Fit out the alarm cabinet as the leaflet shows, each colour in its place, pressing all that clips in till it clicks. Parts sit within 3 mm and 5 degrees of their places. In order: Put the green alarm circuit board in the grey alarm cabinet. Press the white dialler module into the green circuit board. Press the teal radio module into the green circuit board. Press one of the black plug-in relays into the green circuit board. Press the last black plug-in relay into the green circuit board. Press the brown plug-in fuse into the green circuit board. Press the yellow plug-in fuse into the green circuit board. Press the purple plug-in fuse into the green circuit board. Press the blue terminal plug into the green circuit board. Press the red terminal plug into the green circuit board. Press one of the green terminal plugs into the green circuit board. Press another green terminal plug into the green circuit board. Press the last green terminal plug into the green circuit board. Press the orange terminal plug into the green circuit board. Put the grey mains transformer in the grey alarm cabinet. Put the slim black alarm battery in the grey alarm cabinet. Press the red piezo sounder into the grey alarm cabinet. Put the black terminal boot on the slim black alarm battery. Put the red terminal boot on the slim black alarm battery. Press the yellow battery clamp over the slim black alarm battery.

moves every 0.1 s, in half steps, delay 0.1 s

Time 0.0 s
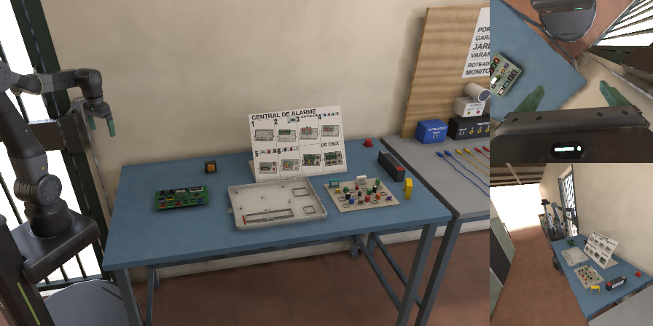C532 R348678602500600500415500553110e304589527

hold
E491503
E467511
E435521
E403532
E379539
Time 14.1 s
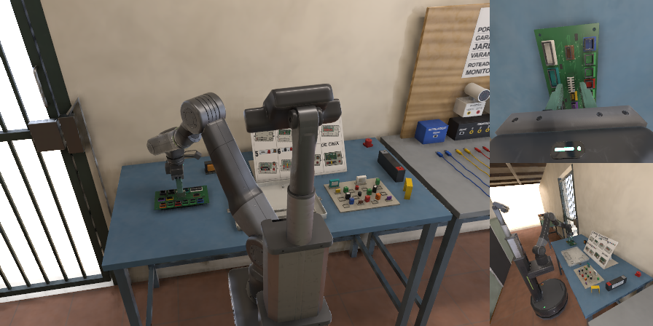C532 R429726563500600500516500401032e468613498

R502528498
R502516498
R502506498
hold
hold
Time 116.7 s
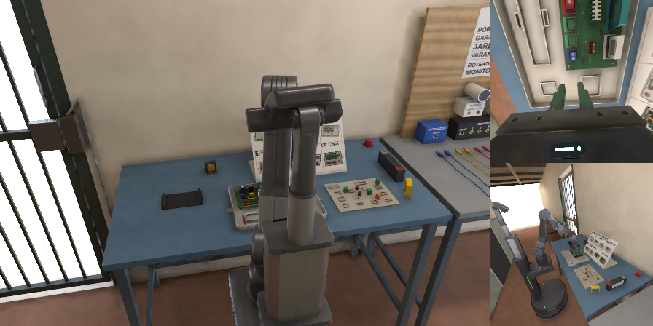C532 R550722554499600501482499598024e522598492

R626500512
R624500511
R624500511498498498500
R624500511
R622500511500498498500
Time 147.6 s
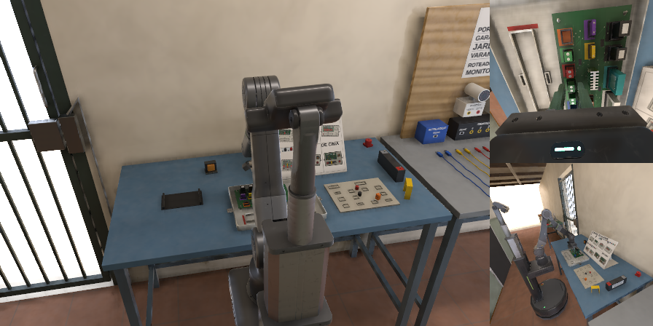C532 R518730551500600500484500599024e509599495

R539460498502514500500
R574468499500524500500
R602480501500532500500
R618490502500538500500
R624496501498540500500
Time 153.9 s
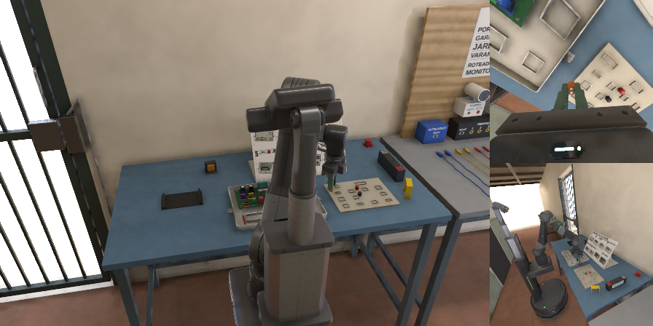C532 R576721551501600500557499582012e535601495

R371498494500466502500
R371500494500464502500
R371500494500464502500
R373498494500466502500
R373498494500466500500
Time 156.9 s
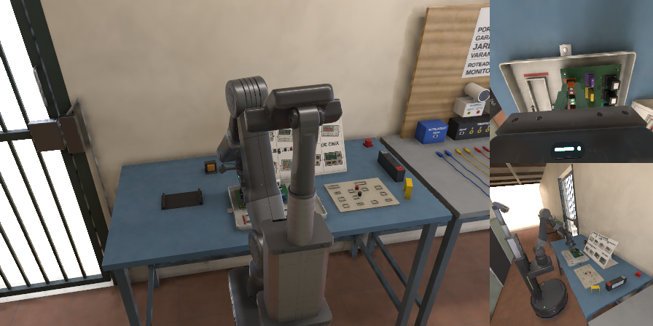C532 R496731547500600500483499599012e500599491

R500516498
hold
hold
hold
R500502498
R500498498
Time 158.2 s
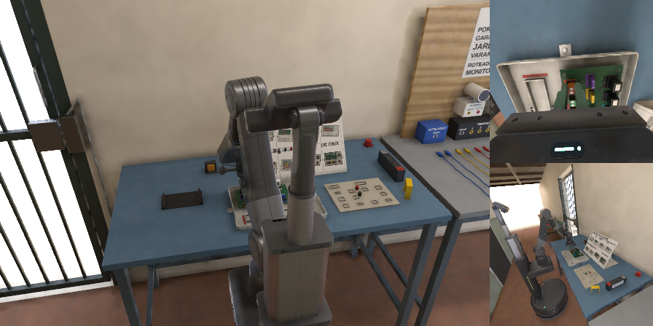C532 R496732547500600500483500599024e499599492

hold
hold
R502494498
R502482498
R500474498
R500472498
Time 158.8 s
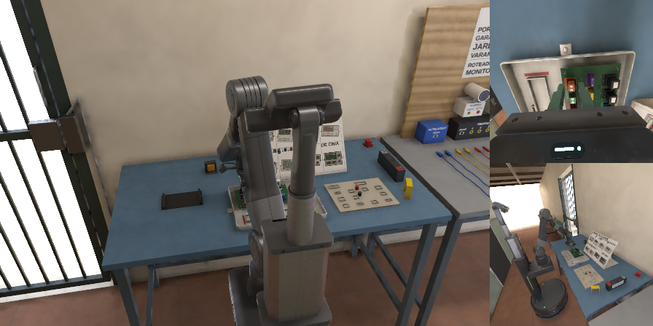C532 R496729547500600500483500599027e500598490

R500478498
hold
hold
hold
hold
R500492502500500500540
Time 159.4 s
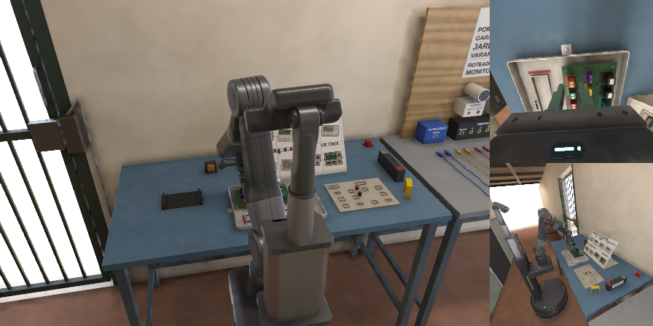C532 R496726547500600500483500599027e501597487

R496482507500496500540
R484470527500480500540
R469464551500464500540
R451472580500446500535
R438484602500430500500
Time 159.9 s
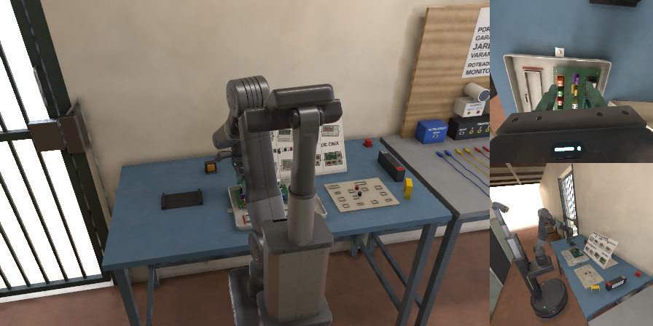C532 R491719556500600500463500593067e501597487

R434494611500424500500
R436498611502424500500
R434500611502424500500
R434500611502422500500
R435500609502424500500
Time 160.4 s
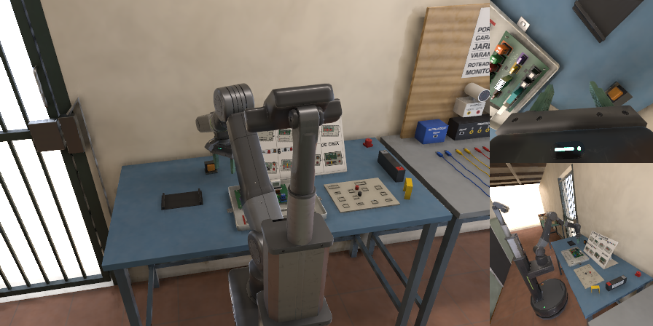C532 R472718587500600500410500545070e490610507

R437500606502428500500
R446504595502434500500
R455508579502444500500
R468512555502460500500
R479518532502476500500
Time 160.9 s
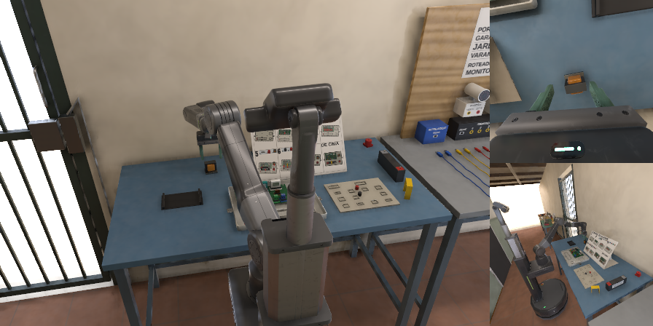C532 R457720613500600500401500484070e480630526

R491516514
R499512504500498500500
hold
hold
hold
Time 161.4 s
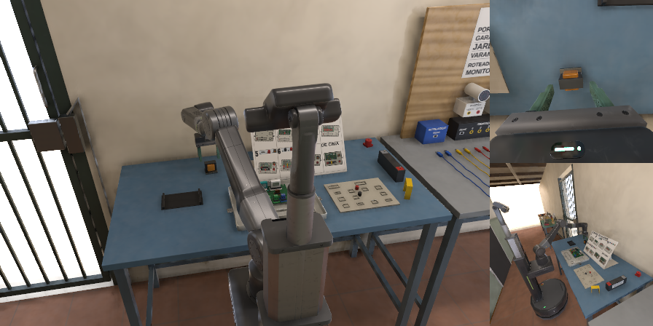C532 R455723617500600500403500477070e477637530

hold
R502510498500500502500
R502524498
R500536498
R500538498
R500532498
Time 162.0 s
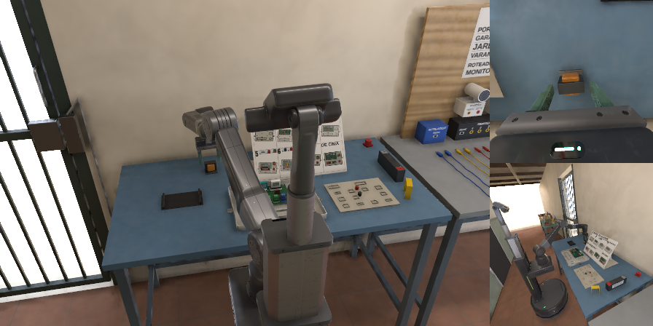C532 R455729617500600500403500477070e477638532

R502520498
R502508498
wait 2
R500498498500500500460
R500498498500500500460
R500498498500500500460
hold
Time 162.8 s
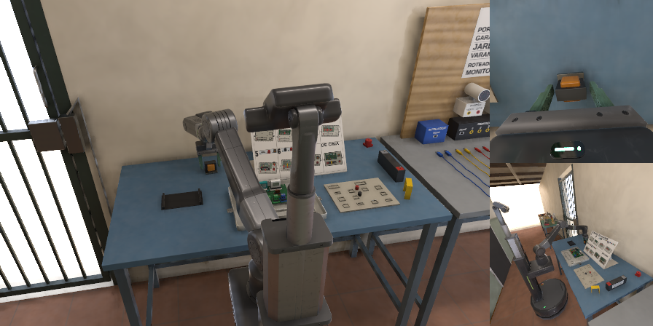C532 R455733616500600500403500477070e476641533

hold
R502498498502500500460
R502496498502500500490
R502490498500500500490
R502478498500500500490
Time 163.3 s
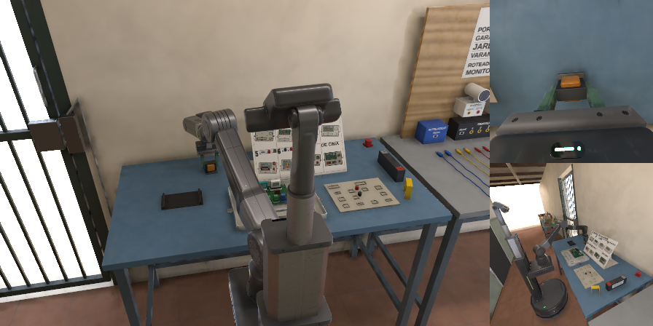C532 R455733616499600500403500477052e477640532

R506444493
R512416482
R533408458
R555418432
R573446413500502500500
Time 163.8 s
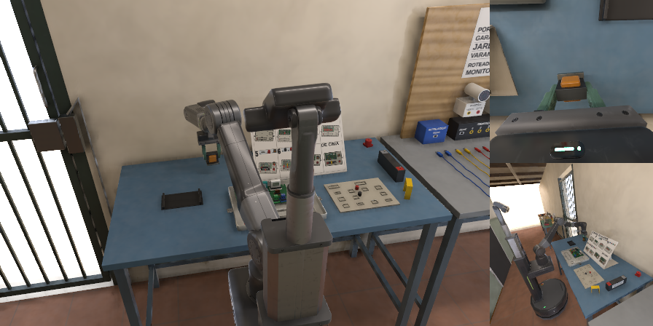C532 R460717610499600501403500477052e480630526

R585476405
R596492411498504500500
R606494422
R616496434
R620496443500502500500
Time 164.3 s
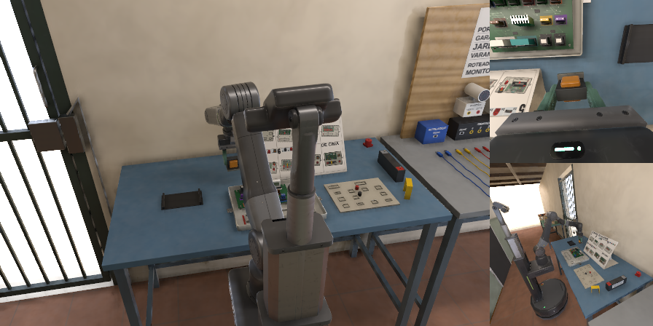C532 R486712587499600501402499479052e495609508

R624496454
R626496463498502498500
R627496467498504498500
R627496469
R627500469500502500500
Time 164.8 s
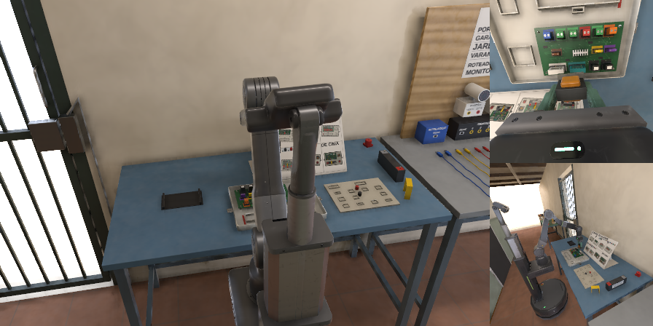C532 R520712575499600500402499482052e510601499

R622508472500502500500
R611522476500502498500
R594536479500502498500
R565548483
R535552491
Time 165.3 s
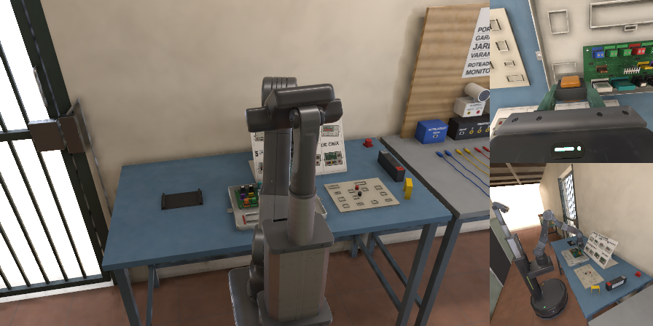C532 R550719568499600501401499483052e523602500

R513536497
R502516498
R498504498
hold
hold
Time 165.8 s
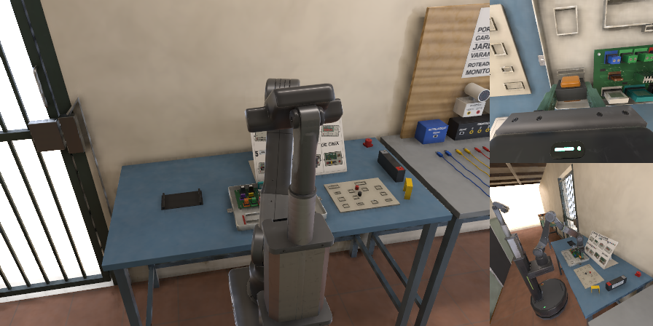C532 R553727568500600501401500483052e525605505

R500494500
hold
hold
R498496498
hold
hold
R496496497
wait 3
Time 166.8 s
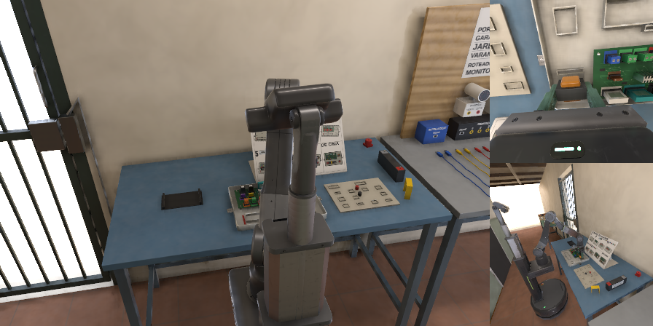C532 R552727568500600500401500483052e525605505

R500504498
R500514498500502500500
R498516498
R498514498
R498512498
R498510498
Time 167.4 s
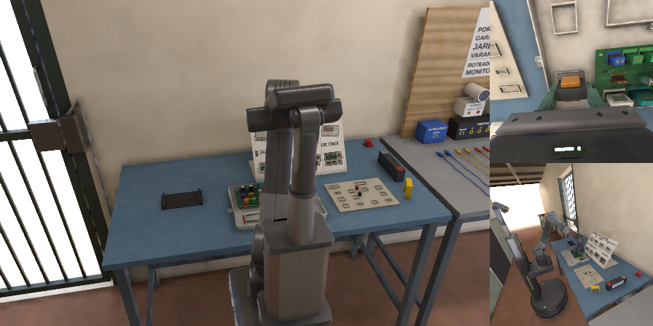C532 R553731568499600500401500484052e526607508

hold
hold
R500500498500500500500
hold
hold
R498504498500500500514
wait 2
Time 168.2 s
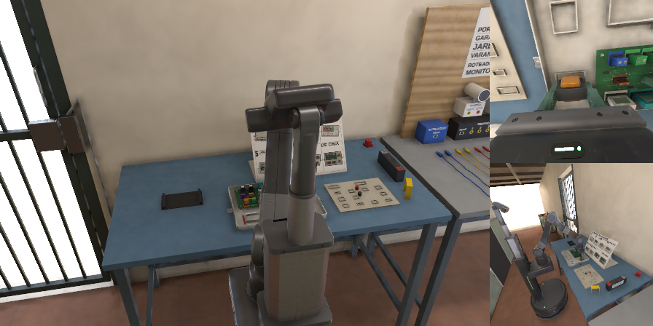C532 R552732568500600500401500484052e526607509

hold
R500490498
R500476498
R498456498
R498436498
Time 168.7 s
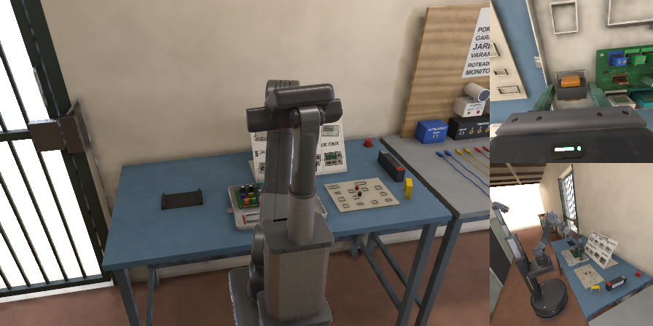C532 R553731568500600500401500484066e526607508

R500434498
R500452498
R498472500
hold
hold
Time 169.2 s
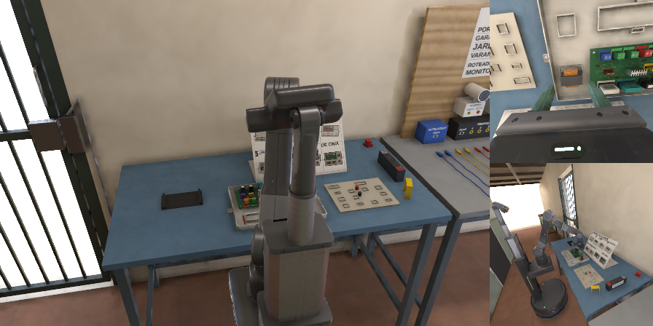C532 R553717568500600500401500484066e524602500

hold
R500498498 B500497500
B501492500
B501484500
B502475500
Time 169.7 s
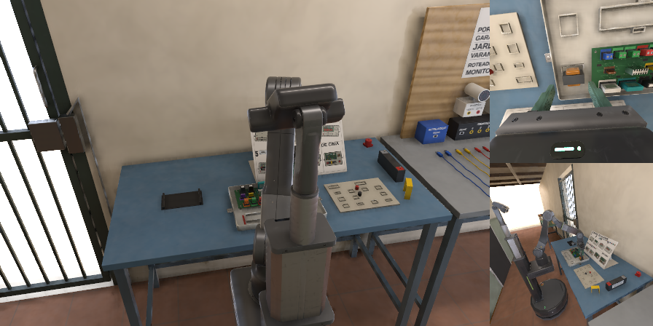C532 R555717568500600500401500484066e526602500

B502466500
R502500498 B503459500
B503453501
B504447501
B504442500
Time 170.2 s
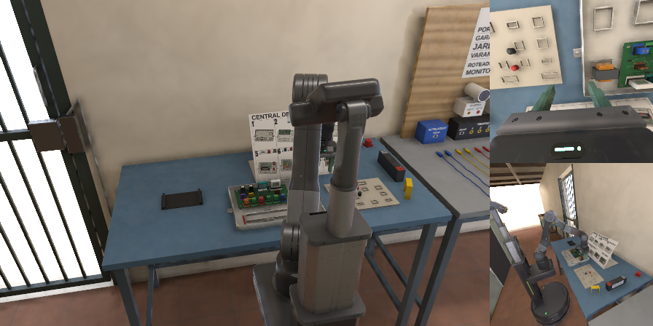C532 R576717573500600500401500484066e545602505

B504438500
B505435501
B505433501
B505432500
B504432500
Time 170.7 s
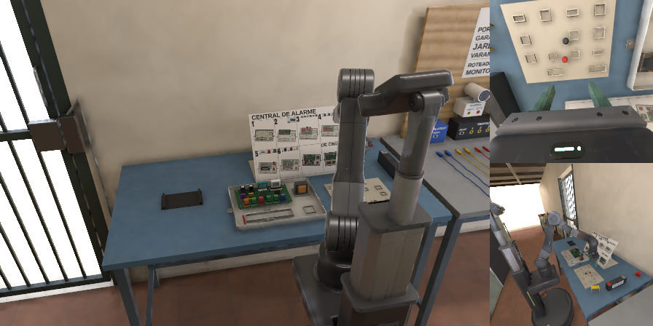C532 R611717582500600500401500484066e579602513

B504433500
B505435500
B505439501
B504444501
B503449500
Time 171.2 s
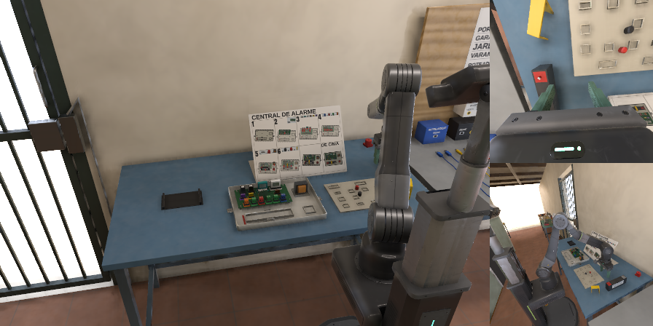C532 R646717590499600500401499484066e615602521

B503455500
B503463500
B502470500
B501478500
B501486500
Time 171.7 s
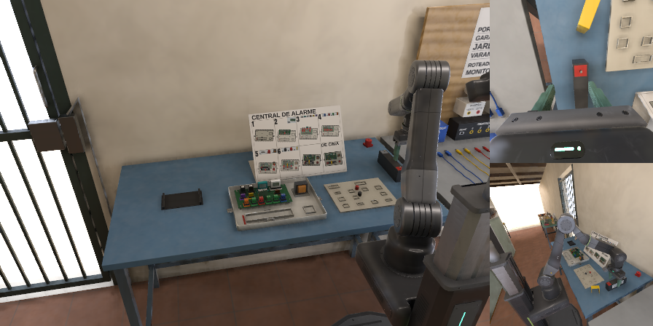C532 R667717595499600500401499484066e638602526

hold
hold
hold
hold
hold
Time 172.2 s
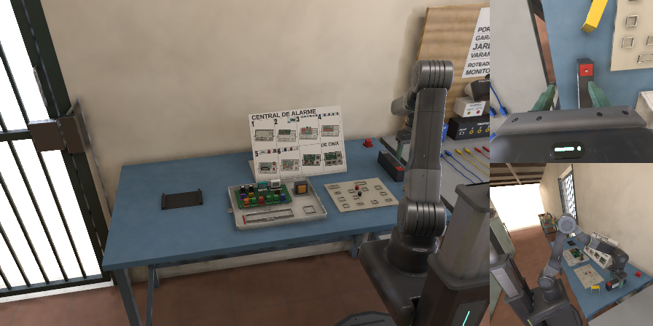C532 R669717595500600500401500484066e641602527

R496496501500500500487
R491496506
R477496520
R466496534500502500500
R461498539
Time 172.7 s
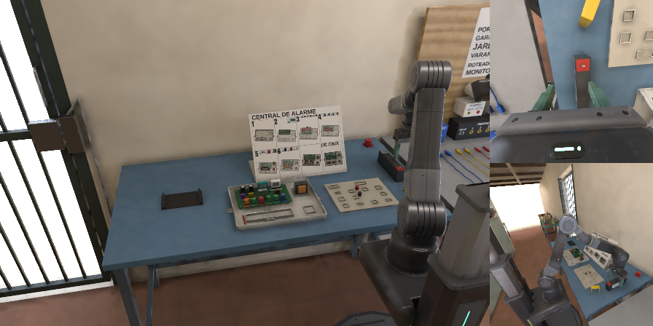C532 R666716599500600500401500484057e640602528

R464502535
R477506524500502500500
R487510512
R496510501
R498506498
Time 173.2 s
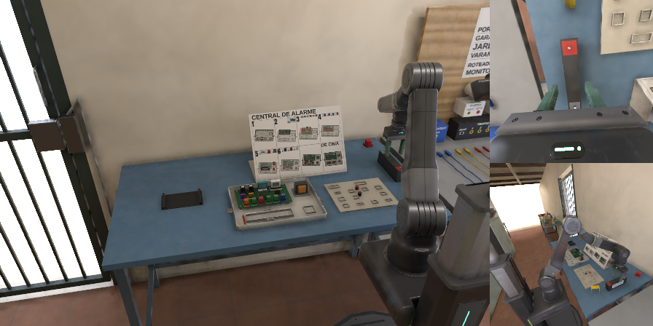C532 R659718606500600499401500485053e637606534

R500502498502500500500
hold
hold
hold
R496510497
R496524497
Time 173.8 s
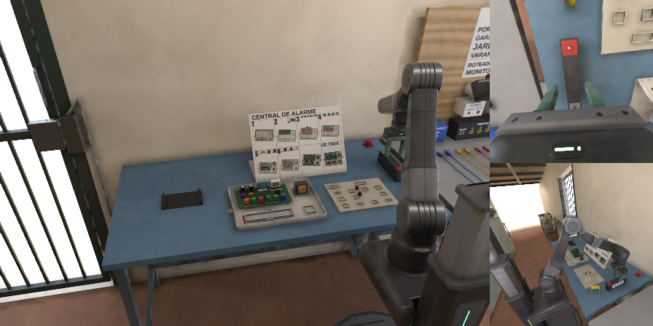C532 R659719606500600500401500485053e637606534

R496536497
R498542498
R499544496
R500540498
R500530498
